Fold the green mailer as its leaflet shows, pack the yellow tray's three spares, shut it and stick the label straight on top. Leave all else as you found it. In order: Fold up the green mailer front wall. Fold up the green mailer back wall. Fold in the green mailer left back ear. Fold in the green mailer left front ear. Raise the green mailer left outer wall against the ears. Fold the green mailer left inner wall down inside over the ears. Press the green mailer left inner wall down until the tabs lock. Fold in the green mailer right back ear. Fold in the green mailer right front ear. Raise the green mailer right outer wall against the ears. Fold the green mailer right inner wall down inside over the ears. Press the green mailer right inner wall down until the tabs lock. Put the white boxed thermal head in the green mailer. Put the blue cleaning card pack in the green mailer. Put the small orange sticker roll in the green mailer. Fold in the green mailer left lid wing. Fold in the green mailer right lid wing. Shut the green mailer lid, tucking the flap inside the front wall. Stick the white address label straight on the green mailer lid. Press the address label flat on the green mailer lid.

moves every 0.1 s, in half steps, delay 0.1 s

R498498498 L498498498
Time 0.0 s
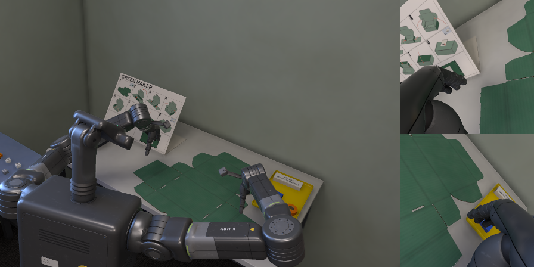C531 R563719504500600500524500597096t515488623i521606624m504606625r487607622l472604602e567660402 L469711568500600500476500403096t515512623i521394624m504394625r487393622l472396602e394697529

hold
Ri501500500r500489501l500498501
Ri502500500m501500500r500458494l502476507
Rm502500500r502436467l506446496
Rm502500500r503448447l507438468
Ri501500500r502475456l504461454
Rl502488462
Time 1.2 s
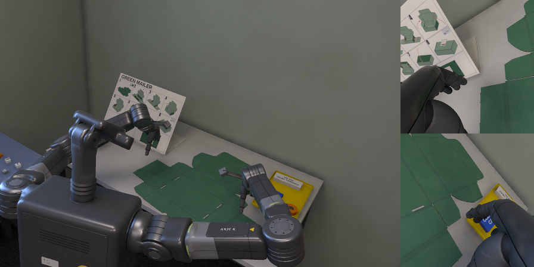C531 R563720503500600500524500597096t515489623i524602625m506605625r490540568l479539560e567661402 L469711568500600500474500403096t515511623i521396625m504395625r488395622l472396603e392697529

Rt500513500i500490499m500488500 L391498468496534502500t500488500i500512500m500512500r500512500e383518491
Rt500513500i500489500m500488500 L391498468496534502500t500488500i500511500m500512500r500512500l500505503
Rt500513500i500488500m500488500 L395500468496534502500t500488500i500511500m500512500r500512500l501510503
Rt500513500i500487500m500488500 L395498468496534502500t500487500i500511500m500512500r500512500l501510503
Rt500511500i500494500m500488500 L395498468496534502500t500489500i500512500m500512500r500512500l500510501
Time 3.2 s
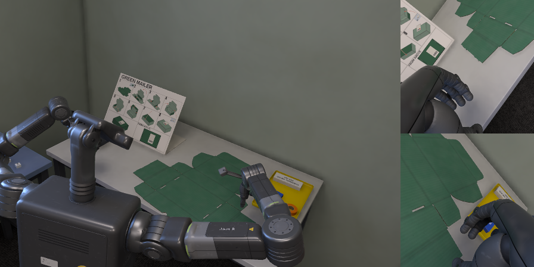C531 R562719503500600500524500597036t515521624i524572625m506572625r490540566l478539560e567660402 L407711550494600496419493441036t515478624i521428625m504428625r488427622l473425609e331703510

hold
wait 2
R498498498
R498498496500502502500e502510496
R498498496502504504500e505522492
R498500496502504506500e508530493
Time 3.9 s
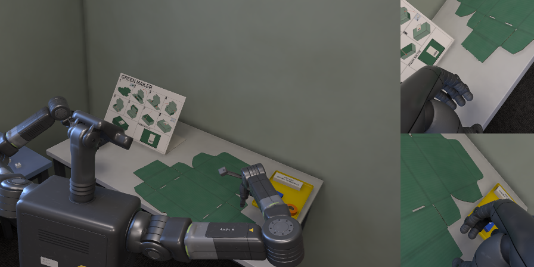C531 R562719503500600500524500597036t515521624i523572625m506572625r490540566l478539560e567661402 L407711550494600496419493441036t515479624i521428625m504428625r488427622l473425609e331703510

R498500496503506508500e510538493
R494502496501506510500e512550497 L498498498
R488502501501506512500e514560501
R480502506501504512500e515564509
R473500512501502512500e515570519
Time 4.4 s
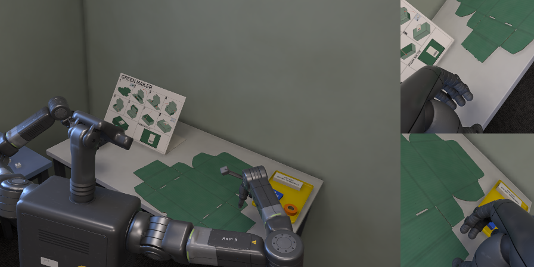C531 R560720503491600502529501596036t515521624i523572625m506572625r490540566l478539560e569671401 L407711550494600496419493441036t515479624i521428625m504428625r488427622l473425609e331703510

R463498517501500512500e516574531
R456494523501496512500e513572541
R448486530501494510500e512566553
R442482533499492508500e509558565
R435472537498488504500e506546580
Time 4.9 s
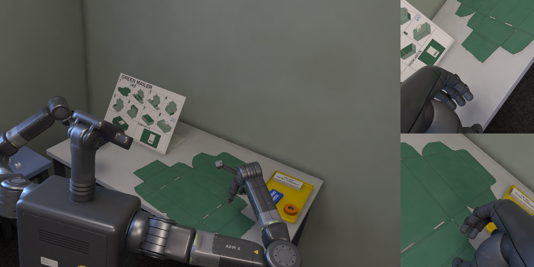C531 R550719509481598502527503596036t515521624i523572625m506572625r490540566l478539560e573689408 L407711550494600496419493441036t515479624i521428625m504428625r488427622l473425609e331703510

R431466537500486500500e501534588
R431460535500486496500e497520591
R430456531499488492500e495508589
R434450527501488490500e491494587
R438450523501488486500e490486579
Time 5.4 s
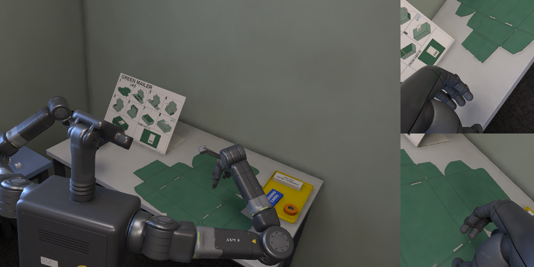C531 R534710518483599499516504599036t515521624i523572625m506572625r490540566l478539560e573696430 L407711550494600496419493441036t515479624i521428625m504428625r488427622l473425609e331703510

R443452518501488486500e486478575
R451454514501490486500e485472565
R459458509501492486500e484476557
R466464505503494488500e485478545
R474474504501496490500e488480533
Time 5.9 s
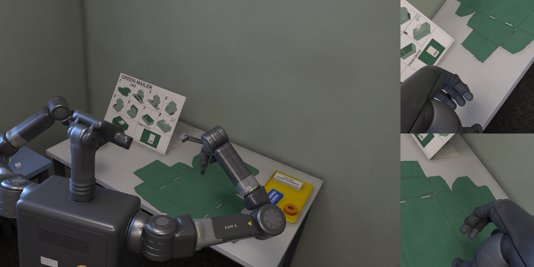C531 R522699522496600499508501600036t515521624i523572625m506572625r490540566l478539560e569691447 L407711550494600496419493441036t515479624i521428625m504428625r488427622l473425609e331703510

R482480501502498494500
hold
hold
R500498498
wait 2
B500500497
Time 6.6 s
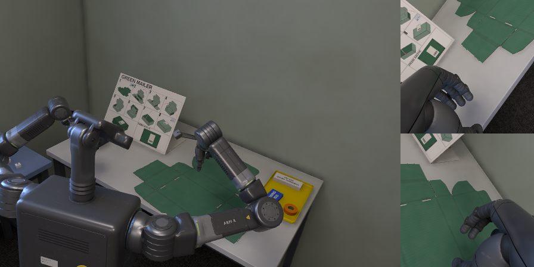C531 R519696522499600500507500600036t515521624i523572625m506572625r490540566l478539560e568688452 L407711550494600496419493441036t515479624i521428625m504428625r488427622l473425609e331703510

B501498487
B501495471
B502493455
B503491441
B503490433
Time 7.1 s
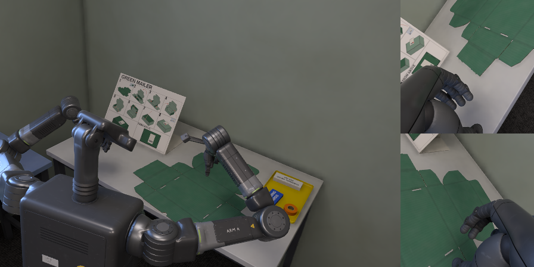C531 R530696514500600500516500599036t515521624i523572625m506572625r490540566l478539560e571688443 L421711552494600496414493449036t515479624i521428625m504428625r488427622l473425609e339703517

B503488428
B503489429
R500496496500500498500 B503490436
B502492446
B502493460
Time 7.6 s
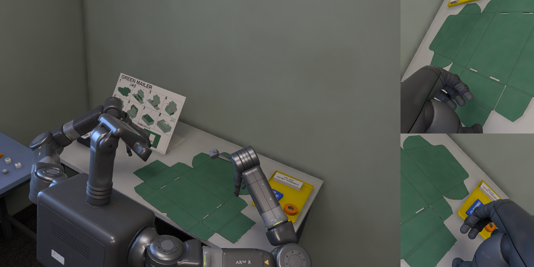C531 R555696488500600500540500592036t515521624i523572625m506572625r490540566l478539560e578688409 L459711551493600498404492471036t515479624i521428625m504428625r488427622l473425609e371702537

B501496477
R496498500
hold
L496498500500500498500
hold
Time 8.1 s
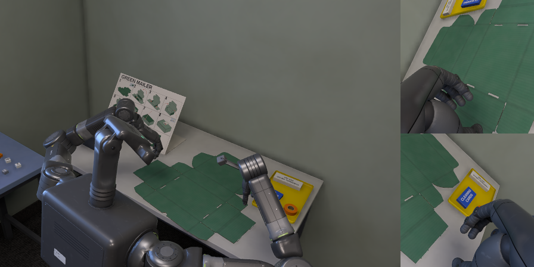C531 R560696481500600500545500589036t515521624i523572625m506572625r490540566l478539560e578688398 L467711550493600498403493477036t515479624i521428625m504428625r488427622l473425609e382702542

hold
hold
R510528523496502502500 L509516535500506502500
R520556551494502504500 L516534573500510504500
R525578570490504505500 L522548599498514506500
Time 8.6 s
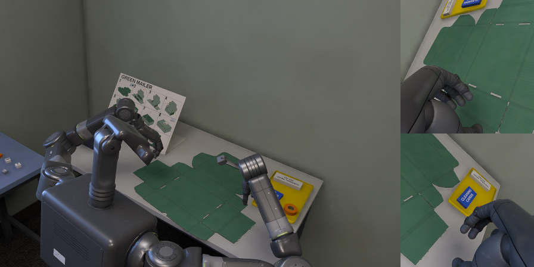C531 R561697482500600499545501589036t515521624i523572625m506572625r490540566l478539560e578688399 L468711551493600499403493478036t515479624i521428625m504428625r488427622l473425609e382703542

R527576570492504505500 L522546599498514506500
R525576566492504505500 L521544597500514506500
R525574562492504505500 L519542595502514506500
R525572564492504503500 L521542595502514506500
R525574564492504503500 L521542595502514506500
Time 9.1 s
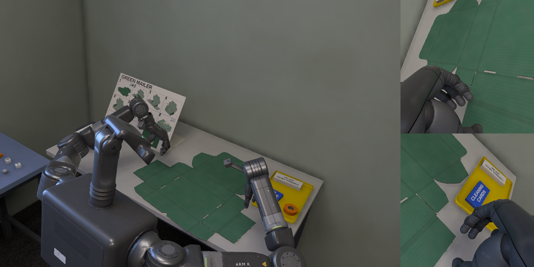C531 R568719501494599490548511587036t515521624i523572625m506572625r490540566l478539560e577696411 L474725579487599498401487491036t515479624i521428625m504428625r488427622l473425609e394705544

R525574564494504502500 L521544595500512504500
R525570560494502504500e482518554 L521540589500512504500
R517546539496502502500 L515526559502508504500
R507516515 L506506522
hold
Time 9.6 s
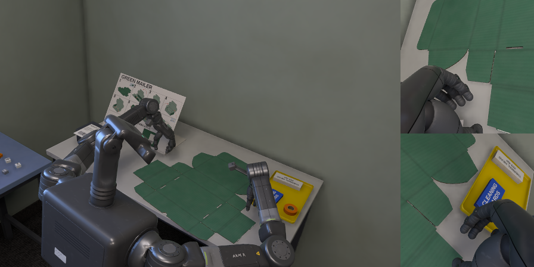C531 R573735514491598484549518585036t515521624i523572625m506572625r490540566l478539560e573701424 L478735599482598499402482500036t515479624i521428625m504428625r488427622l473425609e413701545

hold
hold
hold
hold
R500498498 L502498498
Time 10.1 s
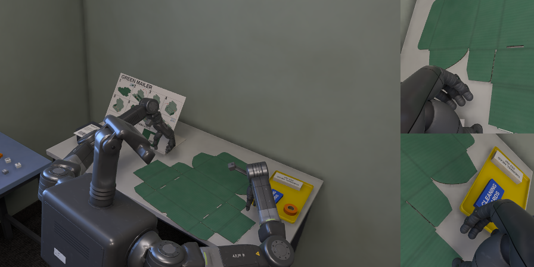C531 R573734514491599485550517585036t515521624i523572625m506572625r490540566l478539560e573701424 L478734599483598500402483500036t515479624i521428625m504428625r488427622l473425609e413701545

R500498498
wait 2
R500498498
hold
R500510500 L502508498
R504534502 L506532504
R504552504 L506552506500502500500
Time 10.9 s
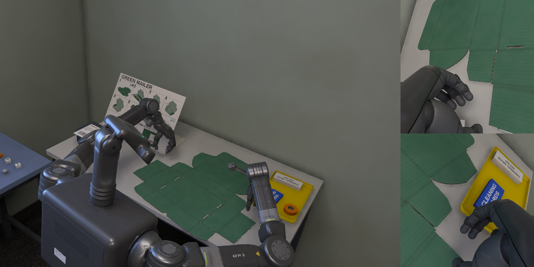C531 R574735515491599485550517585036t515521624i523572625m506572625r490540566l478539560e573701424 L478735599483598500402483500036t515479624i521428625m504428625r488427622l473425609e414701545

R504550504 L506550506
R502538502 L504538500
R500528498 L500528498
R500520496 L498520498
R500514498 L498514498
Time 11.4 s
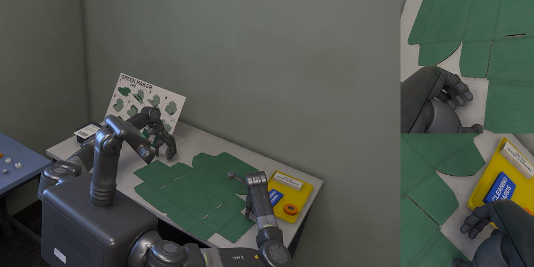C531 R575746515491598485549517585036t515521624i523572625m506572625r490540566l478539560e572707424 L480746600483598500402483501036t515479624i521428625m504428625r488427622l473425609e416705544

R500508498 L500508498
L500502498
R498502498
hold
hold
R489502487i501501501 L489500487
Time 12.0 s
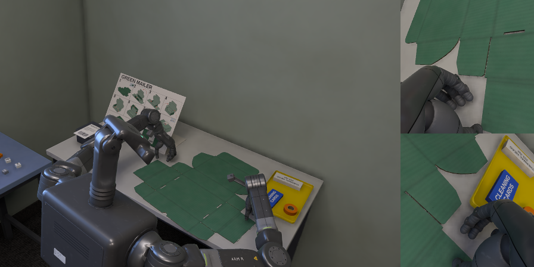C531 R575748516492599486550517585036t515521624i523572625m506572625r490540566l478539560e571708423 L480748600483599500401483501035t515479624i521428625m504428625r488427622l473425609e416706544

R480502477 L480500477i500498501
R480502473 L471500468500498500500
R482504479498496500500 L469502464500496500500e444516498
R489504487498492500500 L467502462498492502500
R491504491498490502500i500498500 L465502461498490502500
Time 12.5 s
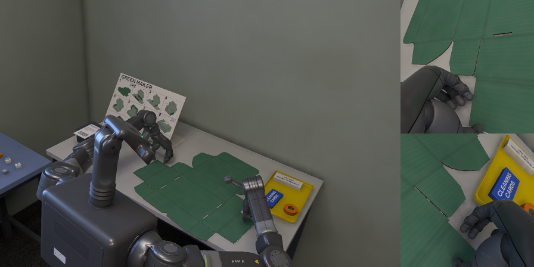C531 R572748512492599486549516586037t515521624i524574626m506572625r490540566l478539560e572708420 L476748595484599501401484500036t515479624i521427626m504428625r488427622l473425609e407710544

R491504491498490502500 L465504457498490502500
R491504489498490502500 L465504457500490502500i501501500
R489504491498490500500 L465502457500490502500
R491504491498490500500i500498499 L465502457498490502500
R491504493498490500500 L467502458498492500500
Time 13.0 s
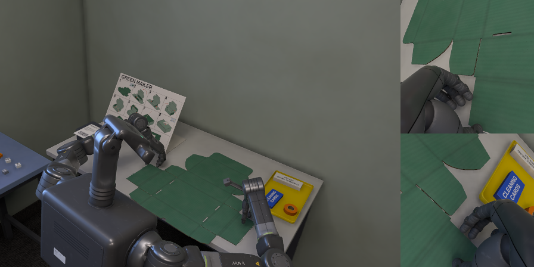C531 R570748511493599486542516589037t515521624i524573626m506572625r490540566l478539560e573708418 L468748586483599499402483491036t515479624i521427626m504428625r488427622l473425609e392713541

R491504493498490500500 L469502460498492500500
R494502494i499499500 L478502472i500501499
hold
hold
Li500501500
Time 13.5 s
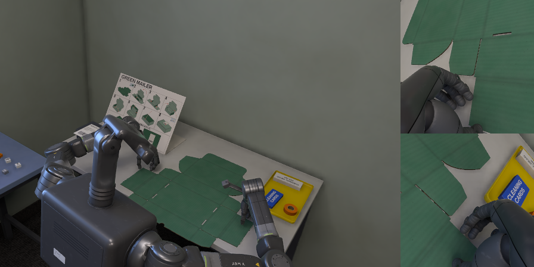C531 R569748510494599485537516592036t515521624i523572625m506572625r490540566l478539560e573708417 L462748578484599498402484486036t515479624i521427625m504428625r488427622l473425609e383714539

L498500498500500502500
R492490501t500494500i500507501m500507500 L504492498500502500500t500506500i500494500m500494500r500494500l500494500
R481470508502500500500t500493500i500510501m500508500 L512478499500508498500t500512500i500487500m500488500r500488500l500490500
R455454515506500498500i501510500e500482520 L521472492502516494500t500516500i500482500m500484500r500487500l500488500
R431456515508500497500i500504499 L530478476502520494500i500489500m500489500r500489500
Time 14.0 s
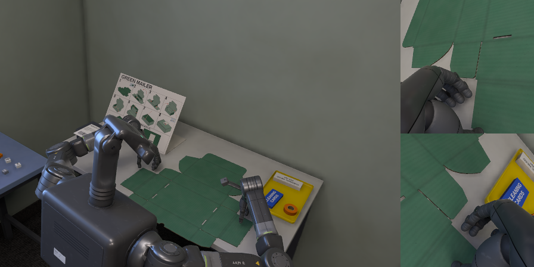C531 R566745511494599486537516592048t515516624i523579626m506579625r490540566l478539560e573708418 L464746579485599498402484489052t515486625i521419625m504420625r488419622l473417610e384713539

R405468513508502495500 L535492457502524494500t500506500
R391478512508502497500t500499500i500499500 L536496447500526494500l500497499
R381480513510502497500 L536498441499526492500
R379484511510502497500 L533498439499526492500
R378488509510504495500e473506562 L529498440499526492500
